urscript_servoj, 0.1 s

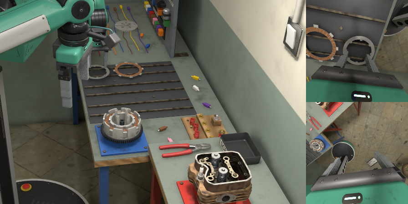R joints 156 81 -132 123 -70 105 -139, 394 -423 503, 0 0 -100, 0 -100 0, 110. L joints 46 93 -115 129 -146 41 -4, 182 444 47, 0 -1 -100, -92 -40 1, 56. Torso joints 769. Base. Camera 728 -1354 1138, -14 82 -56, 98 20 5
servoj([2.7211, 1.4211, -2.3007, 2.1535, -1.2167, 1.8336, -2.4217]) # right
rq_move(0) # right
servoj([0.8065, 1.6226, -2.0001, 2.2545, -2.5513, 0.7229, -0.0740]) # left
rq_move(126) # left
set_torso([0.769])
set_base([0.000, 0.000, 0.0000])

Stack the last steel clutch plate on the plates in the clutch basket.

servoj([0.8016, 1.6153, -2.0064, 2.2524, -2.5759, 0.7242, -0.0512]) # left
